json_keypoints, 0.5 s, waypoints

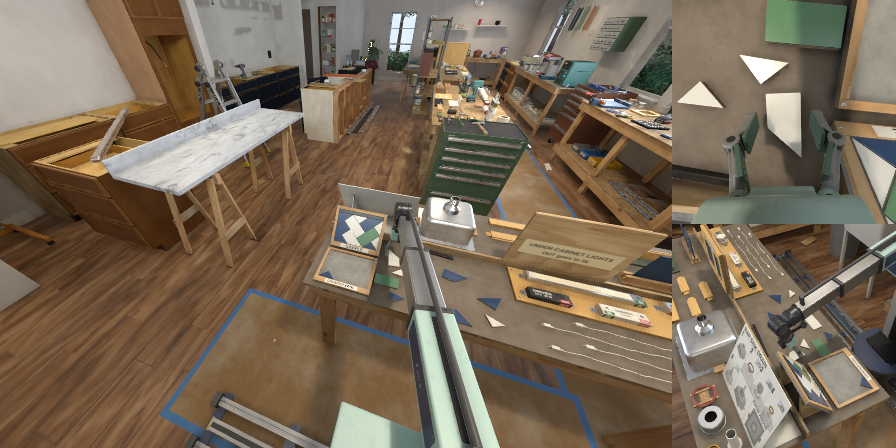R 809 144 848, -37 -5 -93, -13 99 0, 65. Base. Camera 35 196 1685, 71 23 -66, 31 -95 0
{"arm": {"points": [853.6, 149.3, 959.8, 814.5, 101.4, 848.4, 803.7, 186.1, 848.5]}, "base": [0.0, 0.0, 0.000]}

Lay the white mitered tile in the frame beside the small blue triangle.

{"arm": {"points": [853.7, 148.8, 933.2, 814.6, 100.8, 821.8, 803.8, 185.6, 821.9]}, "base": [0.0, -0.1, 0.000]}
